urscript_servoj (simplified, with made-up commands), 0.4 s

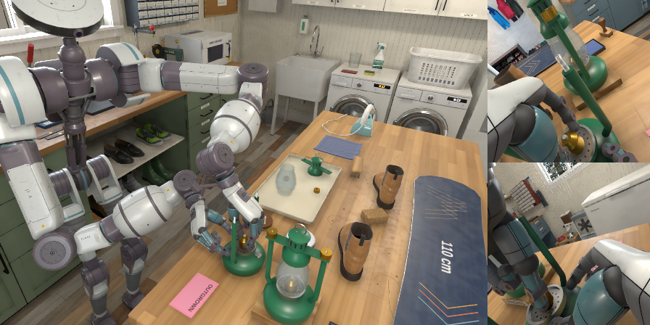R joints 47 8 -59 106 -37 -96 139, 698 99 54, 81 31 -49, 36 -93 0, 32, tips 27 22 153, 25 95 155, 9 54 91. L joints 111 41 -105 109 48 -74 91, 738 119 94, 0 0 -100, -98 -21 0, 6, tips 8 -40 153, 37 -78 155, 9 -55 87. Torso joints 508. Base. Camera 1193 -441 772, -56 66 -50, 75 66 4
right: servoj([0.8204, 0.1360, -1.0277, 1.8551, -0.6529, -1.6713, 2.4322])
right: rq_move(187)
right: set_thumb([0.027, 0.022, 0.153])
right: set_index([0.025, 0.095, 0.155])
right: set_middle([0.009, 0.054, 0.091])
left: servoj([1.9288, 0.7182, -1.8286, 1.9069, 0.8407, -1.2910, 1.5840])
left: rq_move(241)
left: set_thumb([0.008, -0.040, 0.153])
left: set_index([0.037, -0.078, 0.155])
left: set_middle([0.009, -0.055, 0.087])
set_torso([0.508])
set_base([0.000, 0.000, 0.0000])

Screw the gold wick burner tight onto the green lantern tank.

right: servoj([0.8175, 0.1326, -1.0211, 1.8405, -0.6319, -1.6675, 2.4314])
right: rq_move(185)
right: set_thumb([0.021, 0.022, 0.153])
right: set_index([0.022, 0.095, 0.155])
right: set_middle([0.009, 0.054, 0.090])
left: servoj([1.9293, 0.7185, -1.8283, 1.9003, 0.8419, -1.2866, 1.5785])
left: rq_move(247)
left: set_thumb([-0.001, -0.041, 0.153])
left: set_index([0.044, -0.077, 0.155])
left: set_middle([0.009, -0.055, 0.086])
set_torso([0.507])
set_base([0.000, 0.000, 0.0001])
